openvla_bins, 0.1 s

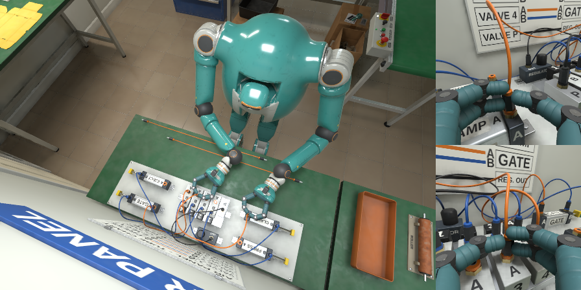R -92 214 867, -71 69 -16, -71 -68 21, 3, tips 0 -12 131, 12 6 130, -12 10 132. L 122 287 824, -65 74 -19, -73 -53 43, 4, tips 0 12 130, 12 -7 131, -12 -11 131. Base. Camera 955, -5 -39 -92

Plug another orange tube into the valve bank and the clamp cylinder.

128 129 129 128 128 128 0 128 121 132 128 135 131 128 135 131 128 128 129 129 128 128 0 128 135 132 128 121 131 128 121 131 128 128 128
